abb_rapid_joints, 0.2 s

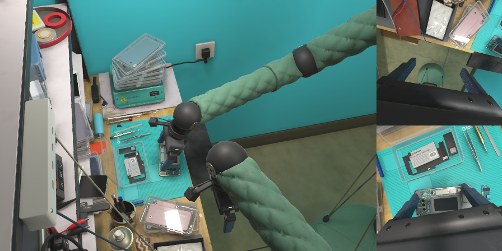R joints 21 28 -26 89 22 -75 28, 841 -324 37, 41 -4 -91, -8 -100 1, 106. L joints 68 29 -83 100 70 -90 70, 741 10 240, 0 0 -100, 0 -100 0, 110. Torso joints 857. Camera 919 433 1136, -14 -61 -78, -98 22 0
T_ROB_R: MoveAbsJ [21.3,28.5,-26.3,88.8,22.3,-74.5,27.8], vmax, fine, tool0;
T_ROB_R: g_MoveTo 105.5;
T_ROB_L: MoveAbsJ [68.4,28.7,-83.0,100.2,70.4,-89.7,70.5], vmax, fine, tool0;
T_ROB_L: g_MoveTo 110.0;
Set_torso [857.3];

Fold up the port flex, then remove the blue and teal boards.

T_ROB_R: MoveAbsJ [20.1,27.0,-25.9,89.6,16.8,-73.7,33.5], vmax, fine, tool0;
